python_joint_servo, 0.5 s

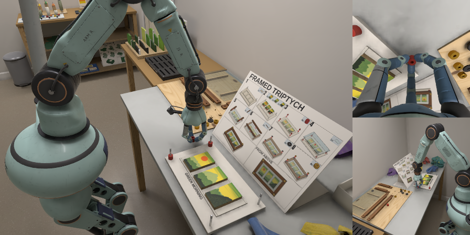R joints 18 30 118 6 24 -43, 389 -137 841, 0 0 -100, 94 34 0, 13, tips 0 -13 146, 14 8 146, -12 7 146. Torso joints 275. Base. Camera 22 -776 1478, 34 73 -59, 91 -42 -1
arm.servo_j([0.320, 0.531, 2.057, 0.104, 0.425, -0.758])
arm.gripper.move(0.013)
arm.move_thumb(0.000, -0.013, 0.146)
arm.move_index(0.014, 0.008, 0.146)
arm.move_middle(-0.012, 0.007, 0.146)
torso.move(0.275)
base.move(0.000, 0.000, 0.000)

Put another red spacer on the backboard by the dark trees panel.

arm.servo_j([0.503, 0.512, 1.879, 0.112, 0.631, -0.934])
arm.gripper.move(0.000)
arm.move_thumb(0.000, -0.007, 0.143)
arm.move_index(0.005, 0.003, 0.142)
arm.move_middle(-0.006, 0.003, 0.142)
